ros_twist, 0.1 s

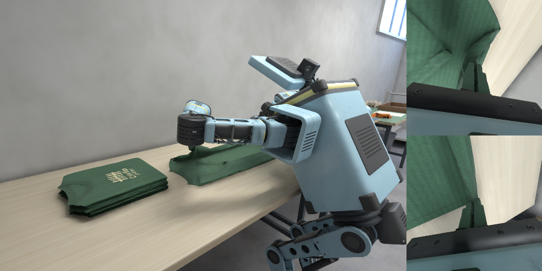R 558 -210 56, 43 -1 -90, 90 -1 43, 4. L 538 324 93, 36 -1 -93, 93 12 36, 3. Base. Camera -356 982 484, 74 -61 -29, -63 -78 2

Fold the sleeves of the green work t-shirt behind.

right_twist: {linear: {x: -0.042, y: -0.002, z: -0.028}, angular: {x: -0.06, y: -0.16, z: -0.01}}
right_gripper: {position: 0.002}
left_twist: {linear: {x: -0.103, y: -0.005, z: -0.043}, angular: {x: -0.09, y: -0.01, z: 0.28}}
left_gripper: {position: 0.003}
cmd_vel: {linear: {x: 0.000, y: 0.000}, angular: {z: 0.00}}
